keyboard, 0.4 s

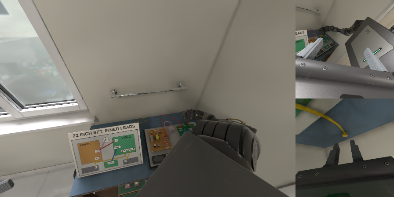R 376 724 670, 14 72 68, -98 0 20, 29. L -275 251 3, 86 7 51, 49 -38 -78, 110. Base. Head -46 38. Camera 785, 0 61 79, 100 0 0

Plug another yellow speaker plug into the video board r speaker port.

R> d2 f11 w19 k1 x5
